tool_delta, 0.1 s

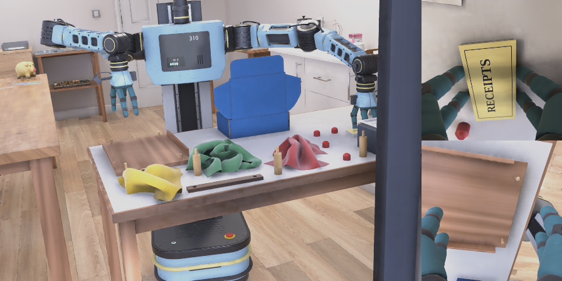R -318 350 1637, 0 100 0, -46 0 89, 112, tips 19 -66 131, 19 66 131, -19 66 131, -19 -66 131. L 490 476 1625, 0 100 0, 10 0 -99, 58, tips 19 35 131, 19 -39 131, -19 -39 131, -19 40 131. Base. Camera 491, -2 28 96, 100 7 0

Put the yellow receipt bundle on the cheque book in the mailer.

R500500500500500500500t500501500i500500499m500500500r500500500 L500500500500500500482t500495500i500509500m500510500r500491500 B500500500
